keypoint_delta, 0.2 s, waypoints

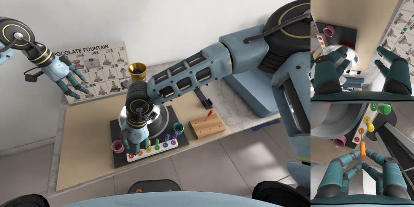R -80 453 137, -19 95 -25, 73 -4 -69, 7, tips 18 -10 130, 19 14 130, -19 5 131, -19 -6 131. L -298 359 343, 23 97 12, -46 0 89, 65, tips 18 40 131, 19 -41 131, -19 -40 131, -19 40 131. Base. Head -3 54. Camera 638, 0 81 59, 100 0 0

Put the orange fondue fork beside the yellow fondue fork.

R500506500505501495495501505t500510496i500482492m500482490r500518489 L500500500502500496498500504t500500500i500500500m500500500r500500500 B500500500 E499500
